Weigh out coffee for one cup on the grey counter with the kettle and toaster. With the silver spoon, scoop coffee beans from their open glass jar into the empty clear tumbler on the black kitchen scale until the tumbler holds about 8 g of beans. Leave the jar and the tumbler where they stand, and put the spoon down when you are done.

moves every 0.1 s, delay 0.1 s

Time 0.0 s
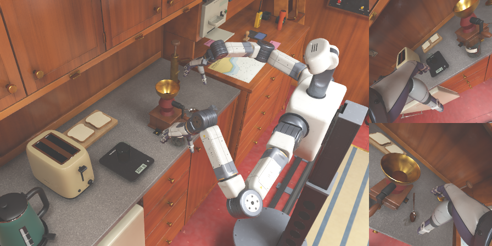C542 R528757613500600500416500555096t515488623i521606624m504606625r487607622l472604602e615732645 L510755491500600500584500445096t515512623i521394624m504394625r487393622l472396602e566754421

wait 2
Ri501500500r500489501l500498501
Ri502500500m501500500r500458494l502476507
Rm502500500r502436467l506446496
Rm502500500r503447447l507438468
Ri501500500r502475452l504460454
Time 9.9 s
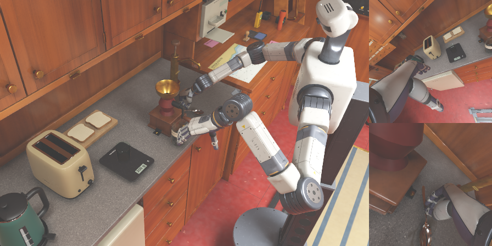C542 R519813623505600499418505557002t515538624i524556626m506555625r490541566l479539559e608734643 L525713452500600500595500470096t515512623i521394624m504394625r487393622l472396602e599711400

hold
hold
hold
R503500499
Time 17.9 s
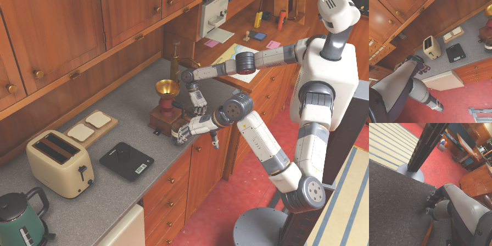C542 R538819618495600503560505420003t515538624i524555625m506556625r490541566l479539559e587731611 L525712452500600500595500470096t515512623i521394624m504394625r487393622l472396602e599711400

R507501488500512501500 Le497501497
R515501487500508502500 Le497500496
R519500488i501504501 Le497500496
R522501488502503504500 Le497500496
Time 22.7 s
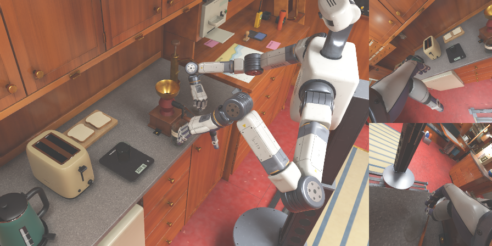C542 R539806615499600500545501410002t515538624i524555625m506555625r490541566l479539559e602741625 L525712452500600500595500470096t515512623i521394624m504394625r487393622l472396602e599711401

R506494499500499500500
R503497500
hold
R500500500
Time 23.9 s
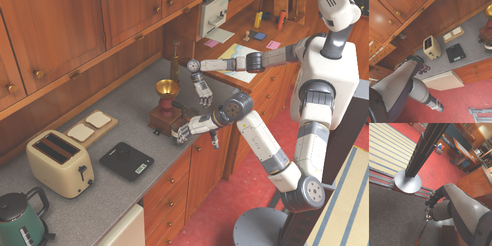C542 R544800615499600501565502424002t515538624i524555625m506555625r490541566l479539559e604740629 L525712452500600500595500470096t515512623i521394624m504394625r487393622l472396602e599711401

R509492500500478499500e495483511
R509492500500479500500e496483511
R508492500500479500500e496482511
R508492500500479500500e495481509
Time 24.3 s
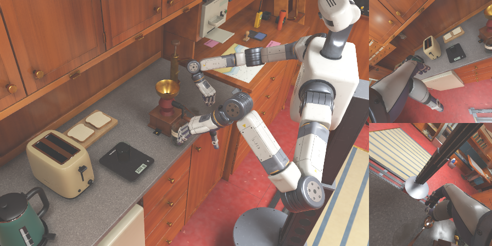C542 R548797615499600501584502446002t515538624i524555625m506555625r490541566l479539559e603734634 L525712452500600500595500470096t515512623i521394624m504394625r487393622l472396602e599711401

R506493500500479500500e493479507
R504493500500479500500e492478506
R503494501500479500500e490478504
R502495501500478500500e490477503
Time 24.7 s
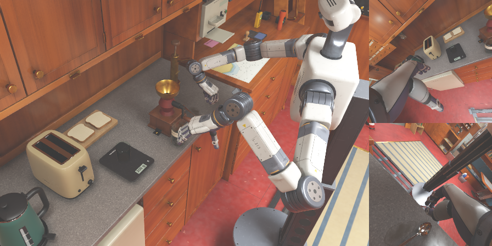C542 R550794615498600501596502472002t515538624i524555625m506555625r490541566l479539559e601726637 L525712452500600500595500470096t515512623i521394624m504394625r487393622l472396602e599711401

R502495501500479500500e490477502
R502495501500479500500e491477501
R502494501500479500500e493482501
R502495501500478500500e496487501
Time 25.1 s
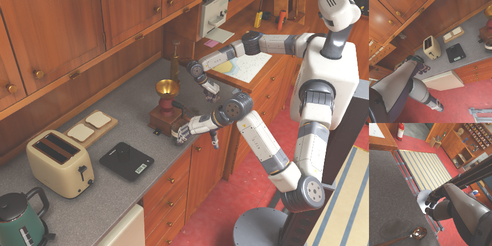C542 R551792615498600501600502500002t515538624i524555625m506555625r490541566l479539559e597717639 L525712452500600500595500470096t515512623i521394624m504394625r487393622l472396602e599711401

R502495501500478500500e495485501
R502495501500479500500e496484501
R502494501500479500500e497486502
R502495501500479500500
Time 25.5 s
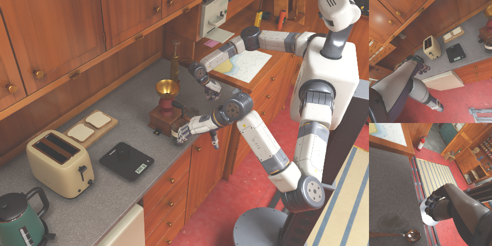C542 R552790616497600500596503528002t515538624i524555625m506555625r490541566l479539559e595711639 L525712452500600500595500470096t515512623i521394624m504394625r487393622l472396602e599711401

R501496502501478500500
R499496502500479500500
R498496501500479500500
R497496501500479501500
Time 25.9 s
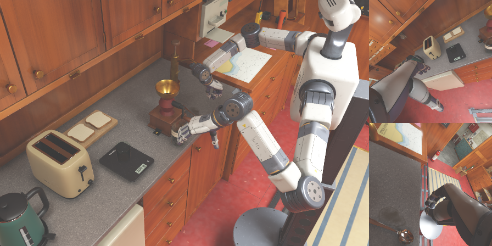C542 R552788616497600499584503554002t515538624i524555625m506555625r490541566l479539559e595708640 L525712452500600500595500470096t515512623i521394624m504394625r487393622l472396602e599711401

R496497501500479501500
R496498502500479500500
R496497502500479500500
R496497502500478500500
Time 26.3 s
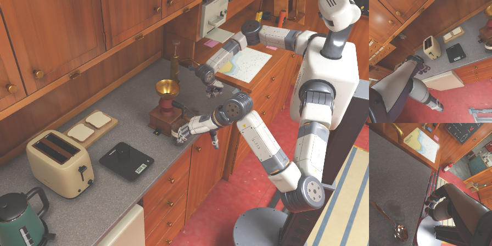C542 R551787617497600498566503575002t515538624i524555625m506555625r490541566l479539559e595705641 L525712452500600500595500470096t515512623i521394624m504394625r487393622l472396602e599711401

R496497501500478500500
R497497501500479500500
R496497501500479501500
R496497502500479501500
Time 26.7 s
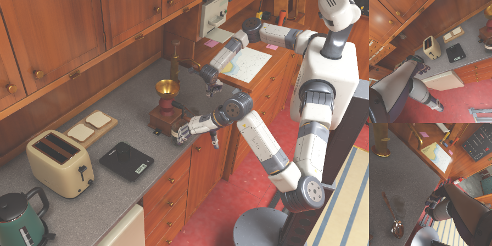C542 R549786617498600497541503591002t515538624i524555625m506555625r490541566l479539559e596702643 L525712452500600500595500470096t515512623i521394624m504394625r487393622l472396602e599711401

R496498501500479500500
R496497501500479500500
R495498501500478500500
R493499501500478501500e508497508
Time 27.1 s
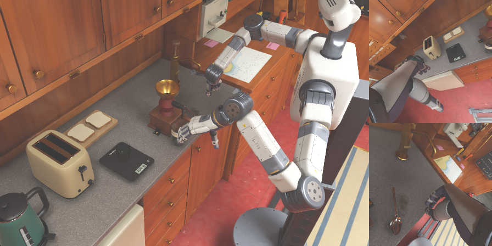C542 R548785618498600497514503599002t515538624i524555625m506555625r490541566l479539559e598699645 L525712452500600500595500470096t515512623i521394624m504394625r487393622l472396602e599711401

R491499502500479501500
R491500502499479500500
R491500502499479500500
R491500501500478500500
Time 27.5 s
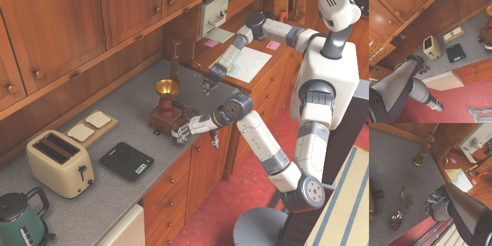C542 R545785618499600496486504599002t515538624i524555625m506555625r490541566l479539559e600697648 L525712452500600500595500470096t515512623i521394624m504394625r487393622l472396602e599711401

R491500501500478500500
R490500501500479500500
R490500502499479500500
R490500501500479501500
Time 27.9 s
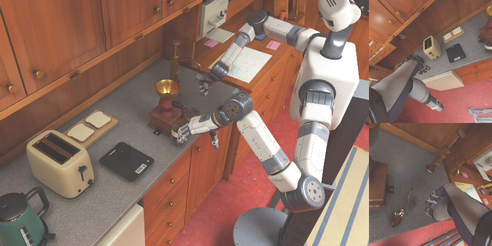C542 R541785619500600495458504591002t515538624i524555625m506555625r490541566l479539559e603695650 L525712452500600500595500470096t515512623i521394624m504394625r487393622l472396602e599711401

R491500501500479501500
R491500501500479500500
R491500501499480500500
R491500502499481500500
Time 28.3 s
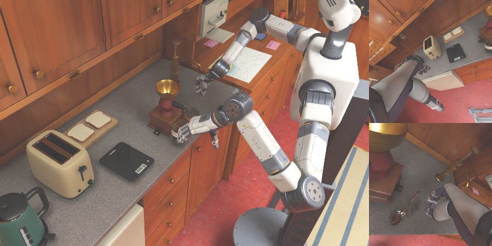C542 R538785619502600495435504576002t515538624i524555625m506555625r490541566l479539559e605694653 L525712452500600500595500470096t515512623i521394624m504394625r487393622l472396602e599711401

R494500501499485501500
R496500501500490500500
R498500500500495500500
hold
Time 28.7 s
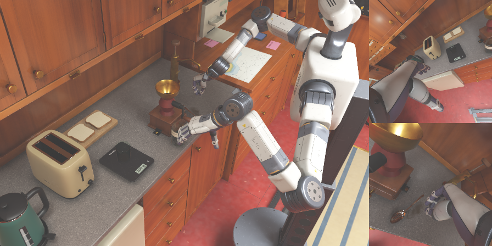C542 R535785619502600495420505560002t515538624i524555625m506555625r490541566l479539559e608693654 L525712452500600500595500470096t515512623i521394624m504394625r487393622l472396602e599711401

hold
hold
hold
hold
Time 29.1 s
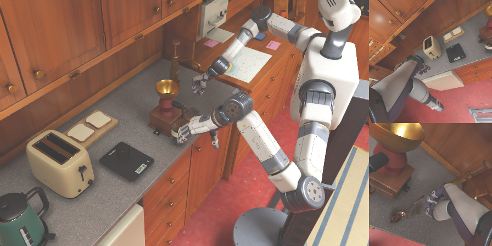C542 R535785619503600495419505559002t515538624i524555625m506555625r490541566l479539559e608692654 L525712452500600500595500470096t515512623i521394624m504394625r487393622l472396602e599711401

R500502501
R500503500
hold
hold
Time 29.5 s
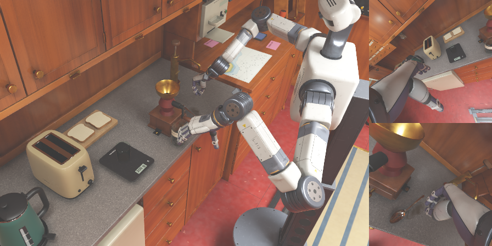C542 R535785620503600495420505559002t515538624i524555625m506555625r490541566l479539559e608693654 L525712452500600500595500470096t515512623i521394624m504394625r487393622l472396602e599711401

hold
R500501500 L500501500
R500506500e499503499 L500506500e500506500
R500514500e499511500 L500514500e500514500
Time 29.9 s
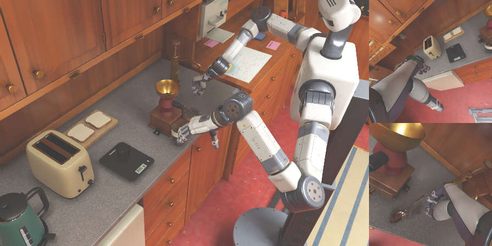C542 R535786619503600495420505559002t515538624i524555625m506555625r490541566l479539559e608693654 L525712452500600500595500470096t515512623i521394624m504394625r487393622l472396602e599711401

R500522500e500520500 L500523500e500522500
R500528500e500527500 L500528500e501528500
R500530500e500528500 L500530500e501529501
R500528500e500526500 L500527500e501527501
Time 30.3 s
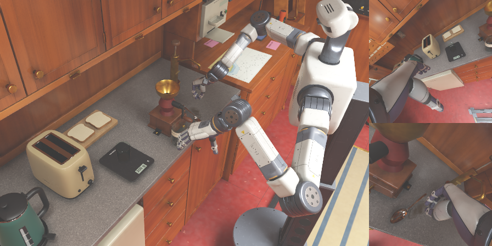C542 R535793619503600495420505559002t515538624i524555625m506555625r490541566l479539559e607700654 L525720452500600500595500470096t515512623i521394624m504394625r487393622l472396602e599718401

R500521500e500522500 L500521500e500521500
R500512500e501515501 L500513500e498514499
hold
hold
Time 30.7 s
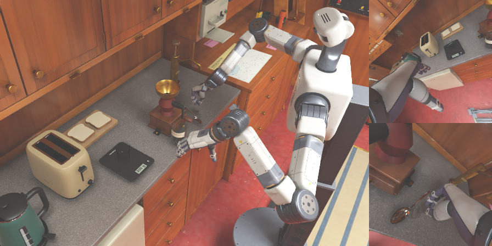C542 R535802619503600495420505559002t515538624i524555625m506555625r490541566l479539559e607708654 L525728452500600500595500470096t515512623i521394624m504394625r487393622l472396602e599727401

R500500500 L500499500
R500501500
hold
R498503498500499500500
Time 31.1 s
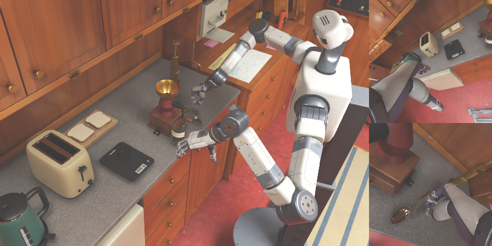C542 R535802619503600495420505559002t515538624i524555625m506555625r490541566l479539559e607709654 L525728452500600500595500470096t515512623i521394624m504394625r487393622l472396602e599727401

R494514491500495500500
R490525485500492500500
R491528484500492500500
R492523489500495501500
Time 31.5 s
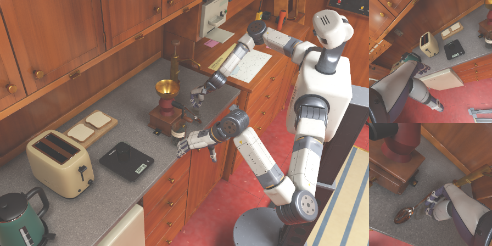C542 R533807617503600495416505555002t515538624i524555625m506555625r490541566l479539559e605712652 L525728452500600500595500470096t515512623i521394624m504394625r487393622l472396602e599727401

R496516494500497501500
R499510498
hold
hold
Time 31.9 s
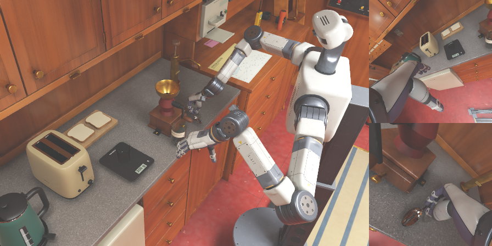C542 R531813613503600496414504550002t515538624i524555625m506555625r490541566l479539559e602716649 L525728452500600500595500470096t515512623i521394624m504394625r487393622l472396602e599727401

hold
hold
hold
hold
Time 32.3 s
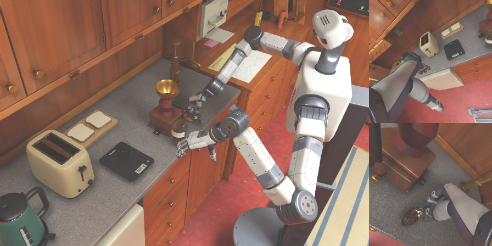C542 R531814614502600495414504550002t515538624i524555625m506555625r490541566l479539559e602716649 L525728452500600500595500470096t515512623i521394624m504394625r487393622l472396602e599727401

R500498500
hold
R499498500
hold
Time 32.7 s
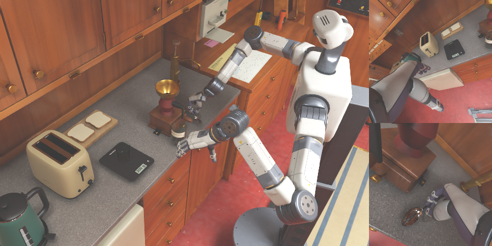C542 R531813614502600495414504550002t515538624i524555625m506555625r490541566l479539559e602716649 L525728452500600500595500470096t515512623i521394624m504394625r487393622l472396602e599727401

hold
hold
hold
R501502500
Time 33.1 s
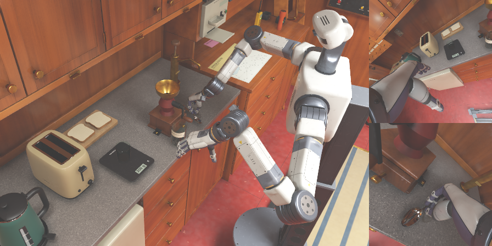C542 R531813614502600495414504550002t515538624i524555625m506555625r490541566l479539559e602716649 L525728452500600500595500470096t515512623i521394624m504394625r487393622l472396602e599727401

R501503500
R501504500
R500504500
R500504500
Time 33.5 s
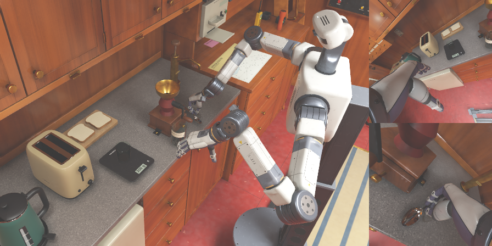C542 R531814614502600495414504550002t515538624i524555625m506555625r490541566l479539559e602717649 L525728452500600500595500470096t515512623i521394624m504394625r487393622l472396602e599727401

R500504500
R500504500
R500504500
R500504500
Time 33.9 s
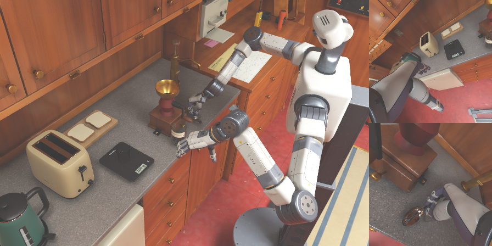C542 R531815614502600495414504550002t515538624i524555625m506555625r490541566l479539559e602718649 L525728452500600500595500470096t515512623i521394624m504394625r487393622l472396602e599727401

R500500500
Rm500501501
hold
hold
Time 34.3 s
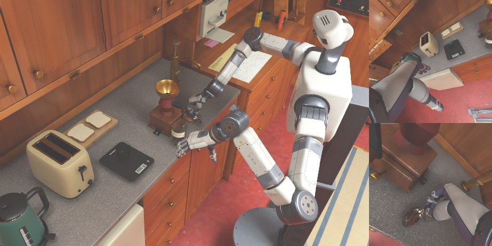C542 R531816614502600495414504550002t515538624i524555625m506555625r490541566l479539559e602718649 L525728452500600500595500470096t515512623i521394624m504394625r487393622l472396602e599727401

hold
hold
hold
hold
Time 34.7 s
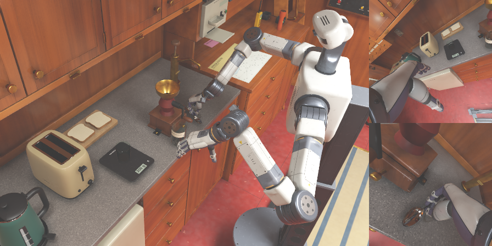C542 R531816614502600495414504550002t515538624i524555625m506555625r490541566l479539559e602718649 L525728452500600500595500470096t515512623i521394624m504394625r487393622l472396602e599727401

R500501500
Rm500501501
R500502500
hold
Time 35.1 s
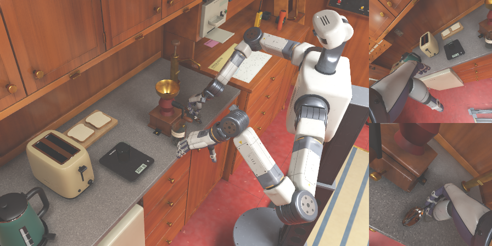C542 R531816614502600495414504550002t515538624i524555625m506555625r490541566l479539559e602718649 L525728452500600500595500470096t515512623i521394624m504394625r487393622l472396602e599727401

hold
Rm501502501
hold
Rm501503501
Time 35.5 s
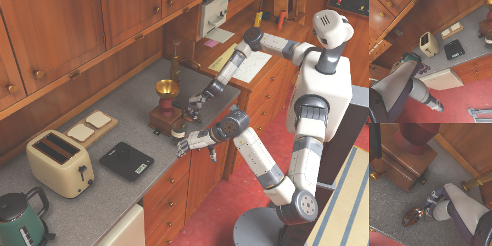C542 R531816614502600496414504550002t515538624i524555625m506554625r490541566l479539559e602718649 L525728452500600500595500470096t515512623i521394624m504394625r487393622l472396602e599727401

hold
Rm500503501
R500501502500502500500
R500501508500505499500m500503501
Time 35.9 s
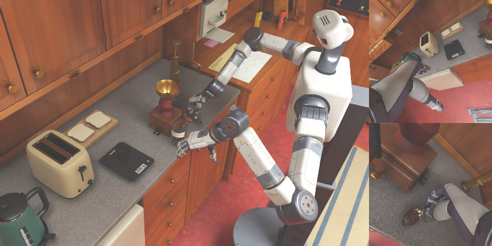C542 R531816614502600496414504550002t515538624i524555625m507555625r490541566l479539559e602718649 L525728452500600500595500470096t515512623i521394624m504394625r487393622l472396602e599727401

R499501514500507499500
R499501518500508500500
R499502519500509500500
R499501520500510500500m500502501
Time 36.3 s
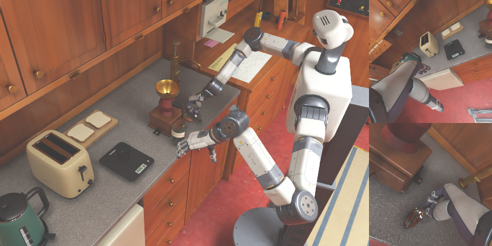C542 R531816618502600495418505557003t515538624i524555625m506556625r490541566l479539559e603718649 L525728452500600500595500470096t515512623i521394624m504394625r487393622l472396602e599727401

R499501521500511499500t500502500i500499500m500499500
R499501523500512500500t501506499i499497499m500496499r500500498l500500499
R500502525500514500500t501509497i499495498m499494497r500500497l500500497
R500502526500514500500i499497498
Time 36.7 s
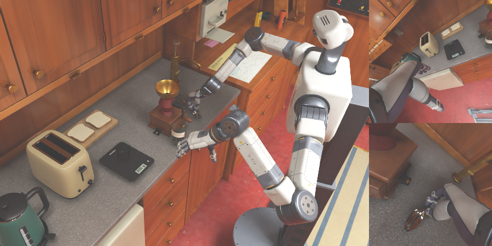C542 R531816626502600495427505568001t515539624i524554625m506555625r490541566l479539559e604719650 L525728452500600500595500470096t515512623i521394624m504394625r487393622l472396602e599727401

R501502527500515500500t501504499i500499500m500499500r500500497
R502501527500516500500t501502500r500500497l501501498
R503501526500516500500t501504499i500498500m500499500l501501498
R504502525500517499500t501503499i499499499m500499499r500500497l501501498
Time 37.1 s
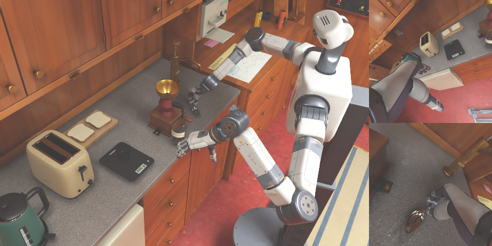C542 R531816635501600494441505581000t514542623i523553625m506553625r490540562l479539556e605719651 L525728452500600500595500470096t515512623i521394624m504394625r487393622l472396602e599727401

R505502523500517500500t501502500l500500498
R507501521501517500500t501500500i500501500m500501500r500501498l500501498
R509501519501518500500t501499500l500500499
R511502517500518499500r500501501l500500501
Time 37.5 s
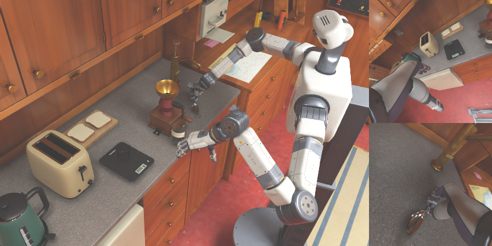C542 R533816644499600494461505592000t514542623i523553624m506553624r490541559l479540553e606720652 L525728452500600500595500470096t515512623i521394624m504394625r487393622l472396602e599727401

R512502513500518499500t501499501i500501501m500501501r500500502l500499502
R514502510500517500500t501500500i500501500r500500503l500499503
R514502507500517500500t502503500i499500500m500499500r500500501l500500501
R515502506500516500500t501501499i500501500m500499499
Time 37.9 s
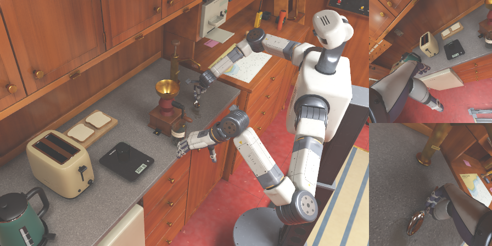C542 R537816649498600495483505598000t514541624i523553625m506554625r490541561l478540555e607721652 L525728452500600500595500470096t515512623i521394624m504394625r487393622l472396602e599727401

R513502504500514499500t501500500
R510502502500511499500t501499500
R506502501500507499500l501500501
R503502500500503500500t501502500i500499500l501500500
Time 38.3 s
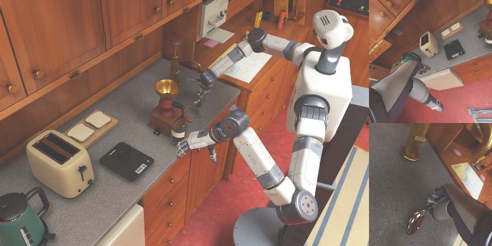C542 R542816651497600495501505600000t514542623i523553624m506554624r490541561l478540555e608722653 L525728452500600500595500470096t515512623i521394624m504394625r487393622l472396602e599727401

Rt501503499m500499500r500500499
Rr500500498l500500498
Rt501501500
Rt501499500i500501500m500501500l500500499
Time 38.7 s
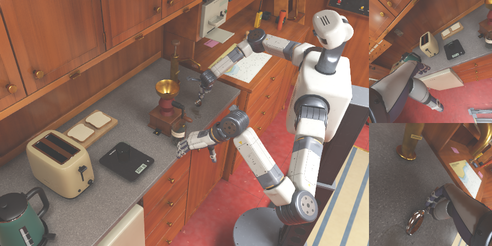C542 R542816651497600495504505600000t514542623i523552624m506553624r490541561l479540555e608722653 L525728452500600500595500470096t515512623i521394624m504394625r487393622l472396602e599727401

R502502498500504499500r500500501l500500501
R504502497500509499500t501499500r500500502l500500502
R505501496500513500500t501500500r500500503
R506502496500514500500t501504499i500499500m500498499r500500501
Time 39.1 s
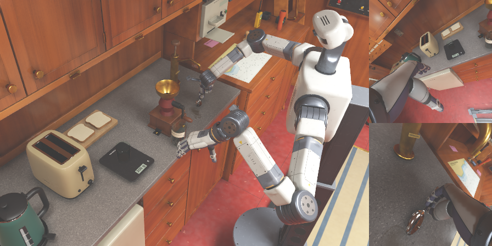C542 R543816651497600496509505599000t514542623i523553624m506554624r490541561l478540555e607722652 L525728452500600500595500470096t515512623i521394624m504394625r487393622l472396602e599727401

R506502495500515500500t502506499i499498500m500497499r499501498l501500498
R506501494500516500500t502506498l501501498
R506502494499517500500r500500497
R507502493499518499500t502502499i500499499m500499499r500501497l500501498
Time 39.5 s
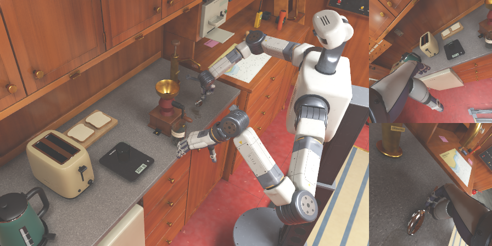C542 R545816650496600497529504596000t514543623i523553625m506553624r490542560l479540554e606724651 L525728452500600500595500470096t515512623i521394624m504394625r487393622l472396602e599727401

R506502493499518499500t502500500m500499500
R506501492500518500500t502499500i500501500m500501500r500500499
R505501492500518500500r500499502l500499501
R504502491500518500500t502501500m500499500
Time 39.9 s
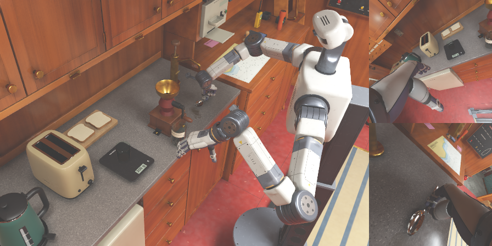C542 R548816648496600497550505586000t514543623i523553624m506553624r490542558l478541552e604726649 L525728452500600500595500470096t515512623i521394624m504394625r487393622l472396602e599727401

R503502491500518500500t502503500i500498500
R503501490500518500500t502506499i499497499m500497499r500501499l500500499
R502502489499518500500t502504499r500501498l500501498
R502502489499518500500t502502499i499499499m500499499
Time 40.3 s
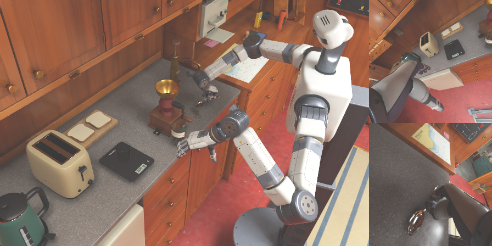C542 R549816645495600499569505572000t514543623i524553625m506553625r490541559l478540553e603728647 L525728452500600500595500470096t515512623i521394624m504394625r487393622l472396602e599727401

R501501488499518500500t502500500l501500500
R500501488500518499500t502499500i500500501m500501500r500500501l501499501
R499501488500518500500t502498501r500499502l501499502
R498502488500518500500r500499503l500499503
